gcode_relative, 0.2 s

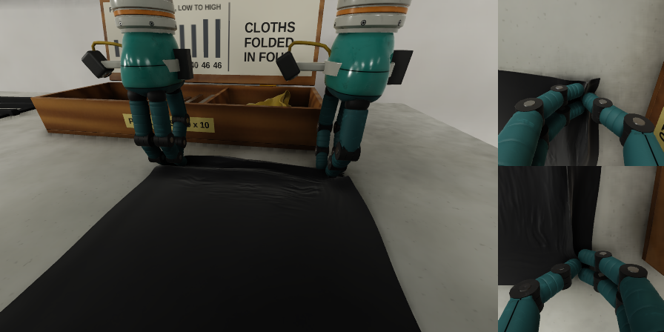R 447 -64 18, 2 1 -100, 100 0 2, 0, tips 0 -8 146, 12 5 147, -12 4 147. L 440 157 18, -1 0 -100, 100 0 -1, 0, tips 0 10 146, 12 -5 147, -12 -3 148. Base. Head 8 30. Camera 193 13 152, 86 12 -50, 14 -99 0

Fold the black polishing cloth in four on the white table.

T1 G91 G1 X0.4 Y-0.2 Z2.2
T1 M100 (thumb) 0.0 1.3 -0.8
T1 M100 (index) 0.0 -1.2 -0.7
T1 M100 (middle) 0.0 -1.2 -0.7
T2 G91 G1 X0.1 Y0.4 Z1.2
T2 M100 (thumb) 0.0 -2.1 -1.0
T2 M100 (index) 0.0 0.9 -1.3
